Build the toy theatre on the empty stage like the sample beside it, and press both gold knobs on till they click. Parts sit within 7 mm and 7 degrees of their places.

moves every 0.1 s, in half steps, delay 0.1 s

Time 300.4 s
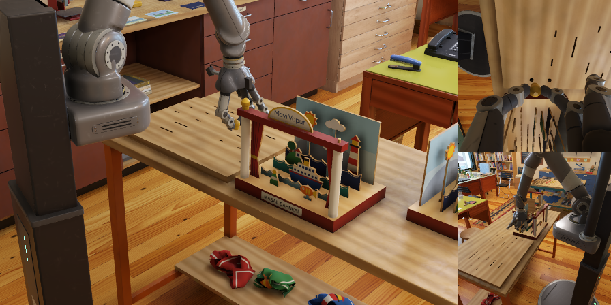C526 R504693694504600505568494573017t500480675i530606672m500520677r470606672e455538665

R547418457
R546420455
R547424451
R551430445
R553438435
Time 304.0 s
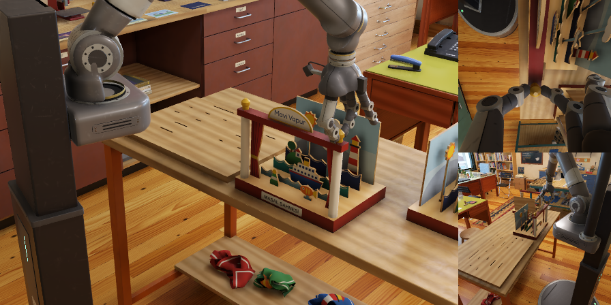C526 R565662606505600504568494573017t500480675i530606672m500520677r470606672e482540628

R498522501
R500522500
R500526500
hold
R499524503
R499516503
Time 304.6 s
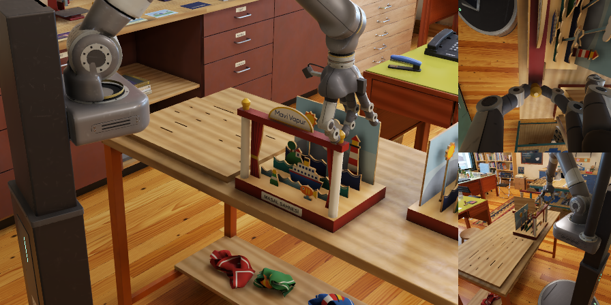C526 R565662606506600504568493573016t500481674i530606672m500521677r470606672e482540628

R498506501e501504508
R498498501
R500492500
R500490500
hold
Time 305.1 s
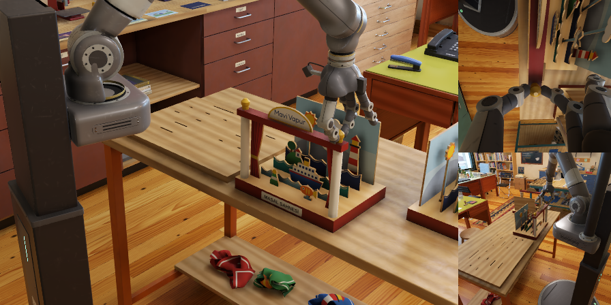C526 R565662606505600504568493573016t500480675i530606672m500520677r470606672e481540629

R500496500
hold
R500498500
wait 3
R500504500
R500506500t500523490m500464483r500502499
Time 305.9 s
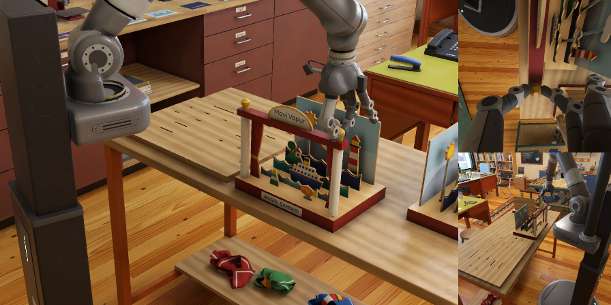C526 R565661606505600504568493573017t500480675i530606672m500520677r470606672e481540629

R500504500t500508497i500501500m500487496r500501500
Rt500499500m500501500
Rt500498500m500502500
Rt500497500i500500501m500502500
Rt500496499i500498502m500503499
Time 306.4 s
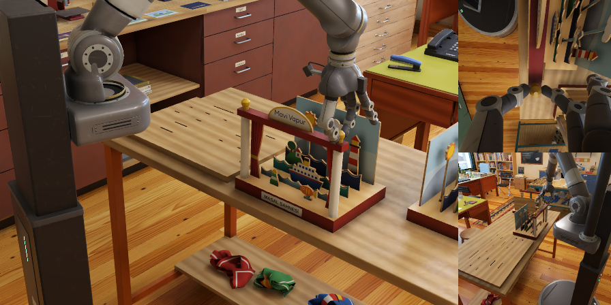C526 R565662606505600504568493573021t500478675i530606671m500523678r470606672e482540629

Rt500494500i500508494m500504500r500509494
Ri500513491m500503500r500507495
Ri500510493r500513490
Ri500510492r500508494
Ri500508493r500508494
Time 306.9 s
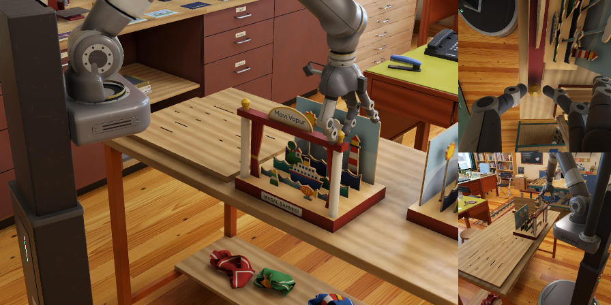C526 R565661606505600504568494573031t500472675i530616665m500526678r470611668e482540629

R500490500i500505495
R497476499t500495500i500505496m500505500r500505496
R493456494t500486500i500505496m500513500r500505495
R486440486t500479500m500521500r500505495
R477430475t500475500i500504496m500524500r500505496
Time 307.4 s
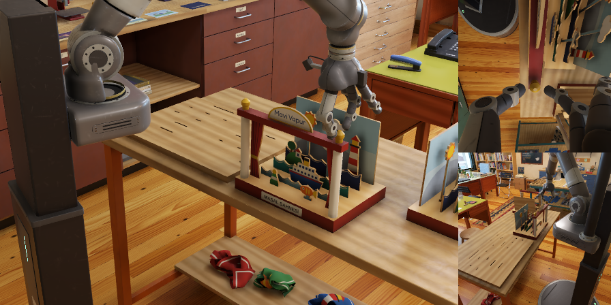C526 R564656606505600504568493573041t500467675i530621660m500531678r470620661e479538628

R466430464i500502498r500503497
R466442464r500503497
R473456472t500495500r500505496
R484472483
R490482491
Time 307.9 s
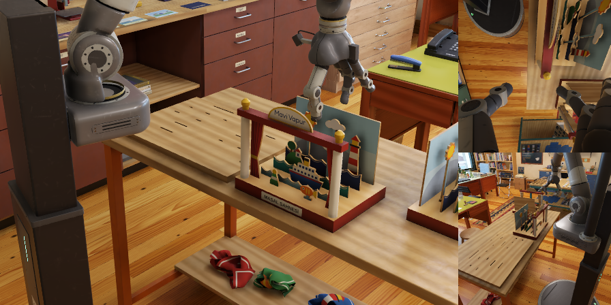C526 R557639598506600504568493573088t500443676i530625657m500555678r470618662e467530624

R496492495r500505496
hold
Rr500502498
R500500500
hold
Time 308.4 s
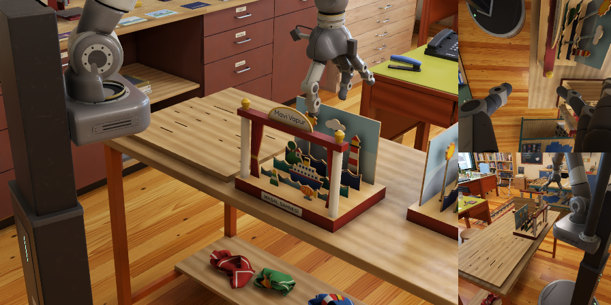C526 R556637596505600504568493573089t500443676i530625657m500555678r470625657e466529623

hold
hold
hold
hold
hold
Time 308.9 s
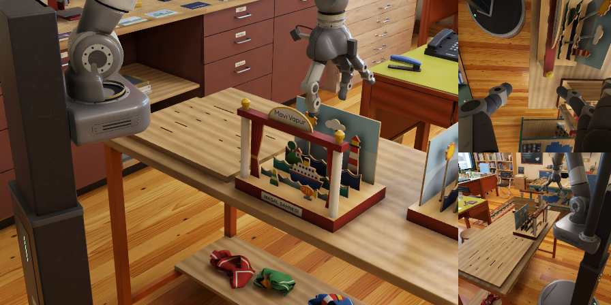C526 R556637596505600504568494573089t500443676i530625657m500555678r470625657e466529623

hold
hold
hold
hold
hold
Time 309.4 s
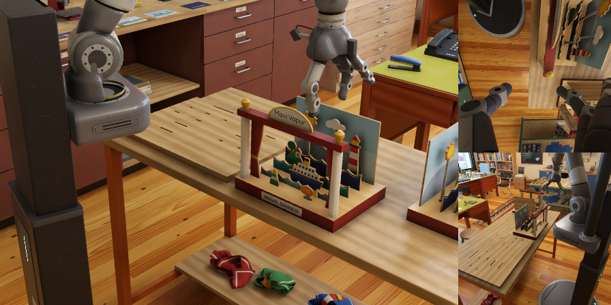C526 R555637596505600504568494573089t500443676i530625657m500555678r470625657e466529623

done
